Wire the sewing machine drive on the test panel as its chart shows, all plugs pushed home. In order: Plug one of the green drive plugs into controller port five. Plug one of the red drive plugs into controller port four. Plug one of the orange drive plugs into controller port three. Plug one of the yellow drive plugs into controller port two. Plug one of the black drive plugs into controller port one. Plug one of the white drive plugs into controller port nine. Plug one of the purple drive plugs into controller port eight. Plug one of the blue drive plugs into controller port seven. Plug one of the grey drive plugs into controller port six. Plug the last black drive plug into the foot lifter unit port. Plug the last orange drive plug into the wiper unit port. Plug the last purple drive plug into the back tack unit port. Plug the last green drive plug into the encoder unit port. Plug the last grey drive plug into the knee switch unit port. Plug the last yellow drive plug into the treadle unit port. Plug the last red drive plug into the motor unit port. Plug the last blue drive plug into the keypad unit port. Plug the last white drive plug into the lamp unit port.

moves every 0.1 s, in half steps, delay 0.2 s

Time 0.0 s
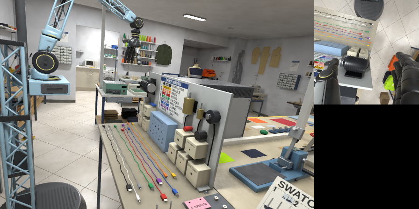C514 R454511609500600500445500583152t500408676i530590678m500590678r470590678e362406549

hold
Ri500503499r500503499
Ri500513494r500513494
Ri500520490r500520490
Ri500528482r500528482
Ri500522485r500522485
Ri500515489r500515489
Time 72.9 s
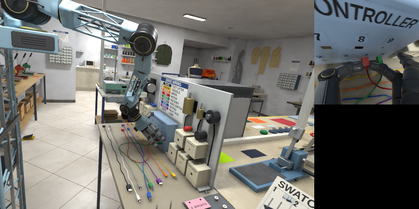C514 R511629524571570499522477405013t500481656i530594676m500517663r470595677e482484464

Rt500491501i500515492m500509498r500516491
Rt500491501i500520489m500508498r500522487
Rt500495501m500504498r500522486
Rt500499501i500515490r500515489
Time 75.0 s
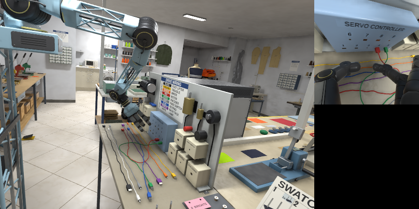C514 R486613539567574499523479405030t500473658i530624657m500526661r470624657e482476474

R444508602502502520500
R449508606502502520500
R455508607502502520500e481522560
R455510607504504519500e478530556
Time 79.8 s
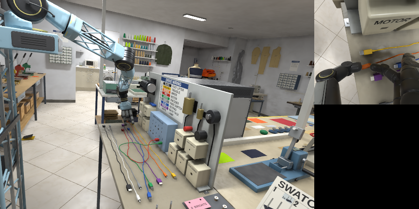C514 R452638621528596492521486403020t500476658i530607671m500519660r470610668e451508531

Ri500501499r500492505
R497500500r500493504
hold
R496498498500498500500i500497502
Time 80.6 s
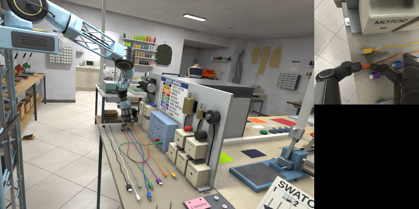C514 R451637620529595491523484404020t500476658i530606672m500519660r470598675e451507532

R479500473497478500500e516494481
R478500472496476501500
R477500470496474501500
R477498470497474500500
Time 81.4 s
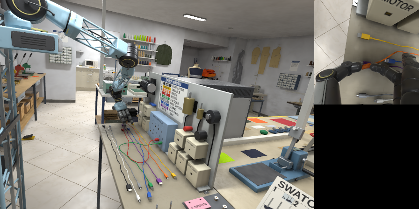C514 R443637610532595497552480417020t500476658i530605672m500519660r470598675e457502526

R478500469497474500500
R477500470497474500500
R477500470496474498500
R478498472496474498500e509490492
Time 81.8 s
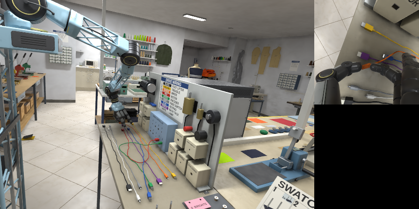C514 R439637603533594501567477429020t500476658i530605672m500519660r470598675e459499524

R479500473496478498500
R485508479497484500500
R491518487499488498500
R494524492
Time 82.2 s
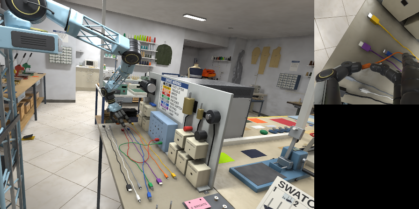C514 R434637598535594505577474442020t500476658i530605672m500519660r470598675e461497523

R496522498500498500500
R500514500
hold
R500502500
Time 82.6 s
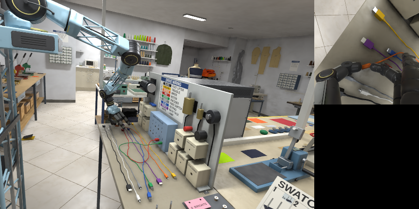C514 R433642597535594506579474445020t500476658i530605672m500519660r470598675e460499523

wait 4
R499498498
hold
hold
hold
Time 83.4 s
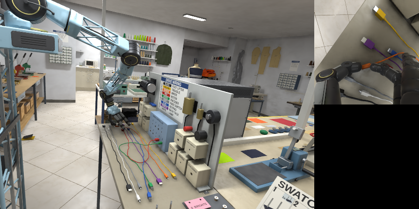C514 R433642597535594506579474445020t500476658i530605672m500519660r470598675e460499523

Rt500503499m500496498
Rt500501500m500499500
Rt500499500m500501500
hold
Rt500498500m500502500
Ri500509494m500504500r500512493
Rt500499500i500514490r500516490
Ri500513490r500516490
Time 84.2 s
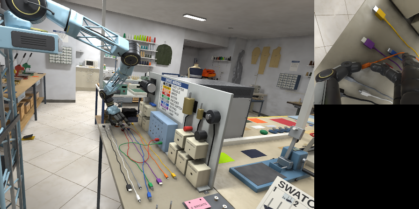C514 R433642597535594506579474445022t500475658i530605672m500520660r470598675e460499523

Rt500501500i500510492r500515489
Ri500509492r500512490
Ri500510492r500509492
Rr500506495
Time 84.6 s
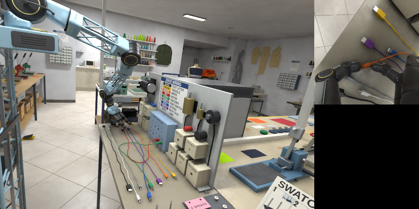C514 R433642597535594506579474445026t500474658i530616665m500523660r470615665e460499523

R500492500
R500478500i500502498
R502466499
R502466499
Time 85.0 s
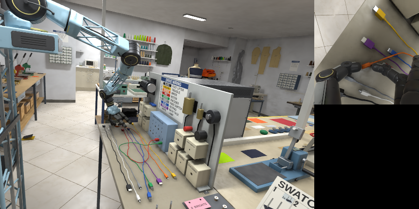C514 R433642597535594506579474445025t500475658i530624657m500523660r470625657e460499523

R500474500
hold
R500496500
hold
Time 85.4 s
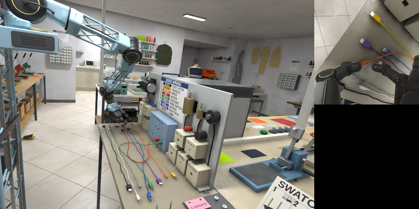C514 R433635596535594506579474445025t500475658i530625657m500523660r470625657e462494523

hold
R499490498502494499500m500499500
R497478495504488499500
R495462493508480497500e521470478
R495454493510474498500
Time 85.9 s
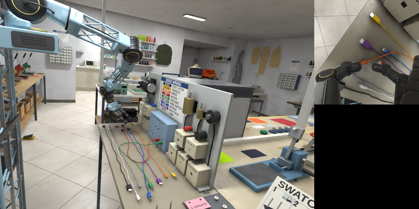C514 R433635596535594506580474446025t500475658i530625657m500523660r470625657e462493523

R495452493512468496500
R495458493513464498500
R497468495515462497500
R501476494516464499500
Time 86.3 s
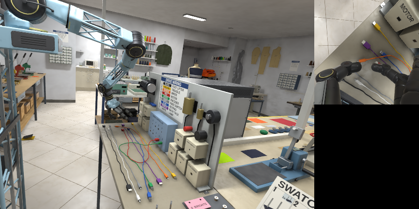C514 R432626596534592519588475459024t500475658i530625657m500522660r470625657e466486518

R504488492514464500500
R507494495516464501500e526494446
R507500495516464501500e527500440
R505500494515464504500e524504440
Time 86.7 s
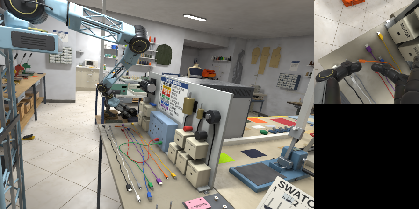C514 R432621595529589536595477481024t500475658i530625657m500522660r470625657e471479511

R507500495515464504500
R506500498516462506500
R506500498516462506500
R508500497516464506500
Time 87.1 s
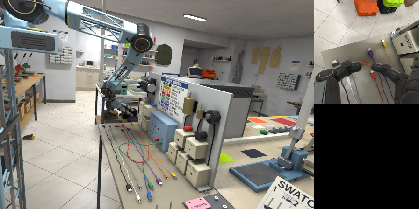C514 R433620594517585550598479503024t500475658i530625657m500522660r470625657e476479500

R508500497515464507500
R508500497514464510500
R510500500514462510500
R509502499514462510500
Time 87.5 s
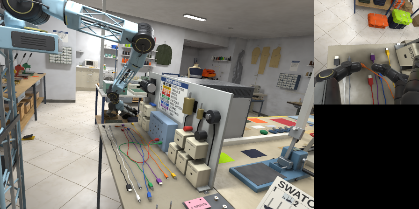C514 R433620594500580560594481526024t500475658i530625657m500522660r470625657e479480488

R509508499512464511500
R509516499512464511500
R508528501511464512500
R510540500511464512500
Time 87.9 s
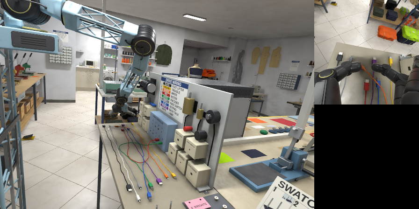C514 R434621594479574564586483549024t500475658i530625657m500522660r470625657e481485477

R506548501508468511500
R504550499507472510500
R503540500506480508500
R503528500503488505500
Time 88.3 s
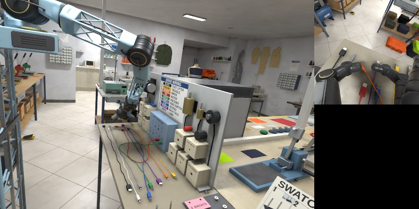C514 R435628593458567561572485567024t500475658i530625657m500522660r470625657e479498472

R502514499
hold
R500500500500500500500
hold
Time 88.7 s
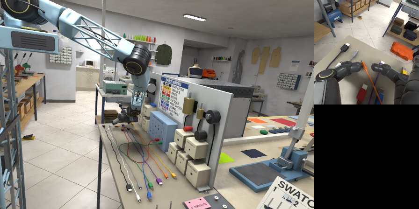C514 R435634593449564557565486574024t500475658i530625657m500522660r470625657e476507472

hold
Re501496504
Re502488510
Re503486515
Re503486518
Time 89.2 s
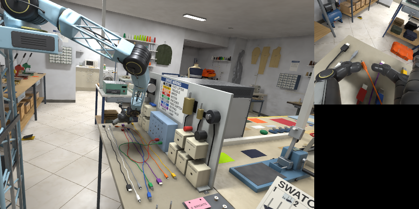C514 R435634593449564557565486574024t500475658i530625657m500522660r470625657e476507472

R500502500500496500500
R501504502502492499500
R500508503502486499500
R500508503502482499500
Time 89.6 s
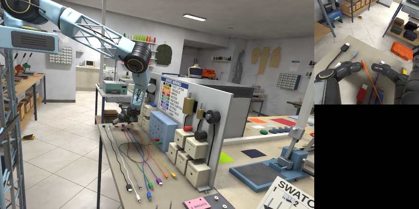C514 R435634593448564557565485575024t500475658i530625657m500522660r470625657e476505476

R498510504502480499500
R498510504502480499500
R498510504502480499500
R501508504502480499500
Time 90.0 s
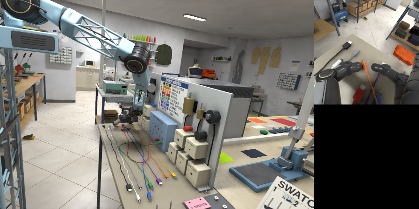C514 R435636594443563552556484581024t500475658i530625657m500522660r470625657e475506480

R501510504502480499500
R501510504502480499500
R498514504502482499500
R498516504502482499500
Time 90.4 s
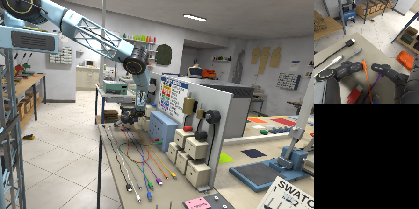C514 R435638594436563544544482588024t500475658i530625657m500522660r470625657e473508486

R497522502500486500500
R500524500500492500500
R499522498
hold
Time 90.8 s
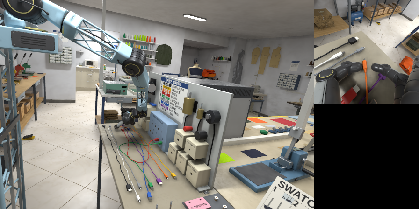C514 R435641595432563537533481593024t500475658i530625657m500522660r470625657e469511493

R500504500t500501500
hold
hold
R500500500t500502500m500498500
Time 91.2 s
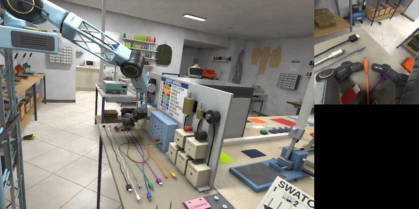C514 R434643595431563536532482593024t500476658i530625657m500522660r470625657e468513494

R501496502t500505500m500495500
Rm500495500
Rt500504500m500495500
Rt500504500m500495500
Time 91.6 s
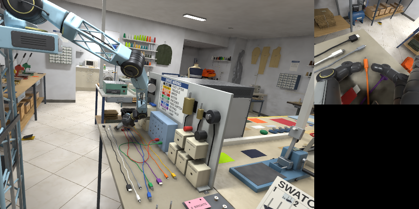C514 R434643595431563536532482593021t500477658i530625657m500521660r470625657e468513494

R502498499m500495500
Rt500504500m500495500
Rt500504500m500495500
Rt500504500m500495500
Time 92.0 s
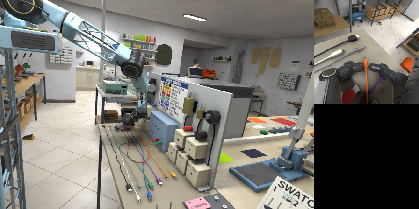C514 R435643595431563536532481593010t500482658i530625657m500515660r470625657e468513494

Rt500500499m500499499
R498492501t500506495i500496503m500489493r500497503
R500484500t500513491i500493506m500479485r500493506
R500472500t500518487i500493506m500472479r500493506
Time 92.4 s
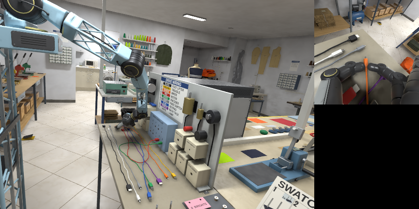C514 R435643595431563536532481593005t500484659i530625657m500512661r470625657e468513494

R499466498i500492506r500492506
R500462500t500520487i500492506m500471480r500492506
R500464500t500520486i500492506r500492506
R500470500i500492505r500492505
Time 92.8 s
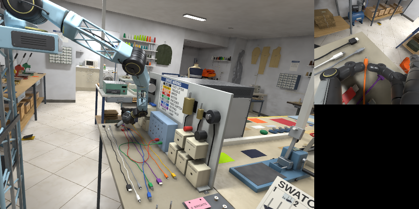C514 R435638595431563536532481593005t500483659i530618663m500511660r470618663e471508493

R500478500i500492505r500492505
Ri500492505m500472480r500492505
Ri500492505r500492505
Ri500492505r500492505
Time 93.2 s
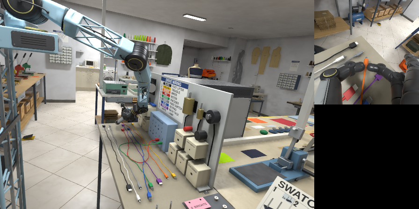C514 R434632595431563536532481593004t500483660i530608670m500511660r470608669e473503492

hold
R502498499
hold
Ri500500499r500500499
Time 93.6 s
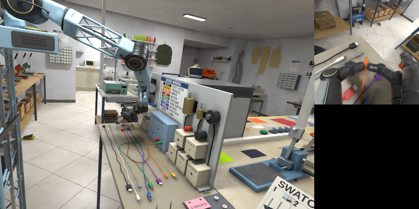C514 R434632595431563536532481593004t500483660i530599675m500511660r470599675e473503492

hold
hold
Rt500521485i500497501r500497501
Re500508490
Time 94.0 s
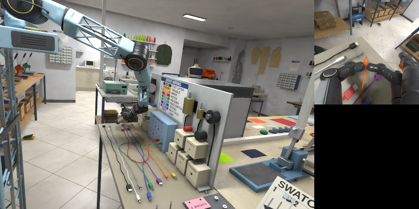C514 R435631595431563536532481593004t500483660i530597675m500511660r470598675e473503492

Re500516483
Re500522478
R502496499500504500500
R503494498502508499500
